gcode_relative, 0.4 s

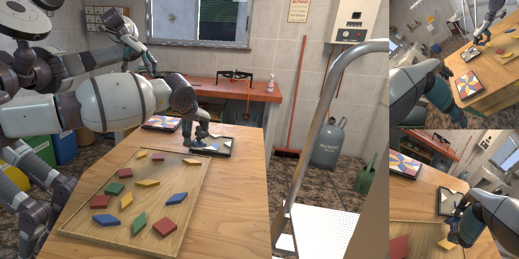R 900 -69 63, 2 5 -100, 43 90 5, 11, tips 24 35 134, 26 78 135, 9 55 79. L 550 220 244, 0 0 -100, -100 0 0, 119, tips 22 14 152, 30 -130 154, 6 -130 154. Camera 1055 -839 445, -19 90 -38, 97 22 4

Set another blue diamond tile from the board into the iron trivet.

T1 G91 G1 X5.1 Y69.3 Z-5.8 A-0.2 B0.1 C14.2 S0.0
